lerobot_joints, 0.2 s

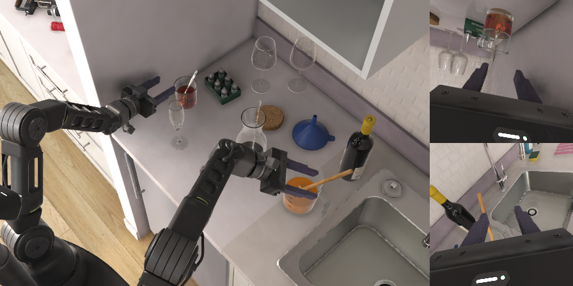R joints -33 29 -16 93 -81 66 -67, 663 -253 249, 57 -67 -48, -80 -59 -12, 55. L joints -3 22 -23 117 -17 -36 -1, 685 348 137, 95 8 -29, -8 100 1, 55. Torso joints 549. Camera -24 -557 1527, 40 38 -84, 69 -73 -1
{"right_j1.pos": -32.8, "right_j2.pos": 28.8, "right_j3.pos": -15.8, "right_j4.pos": 92.5, "right_j5.pos": -80.7, "right_j6.pos": 65.5, "right_j7.pos": -67.2, "right_grip.pos": 50, "left_j1.pos": -3.0, "left_j2.pos": 21.9, "left_j3.pos": -23.1, "left_j4.pos": 117.4, "left_j5.pos": -17.3, "left_j6.pos": -35.9, "left_j7.pos": -0.8, "left_grip.pos": 50, "t1.pos": 549.3}

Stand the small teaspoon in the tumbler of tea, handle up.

{"done": true}
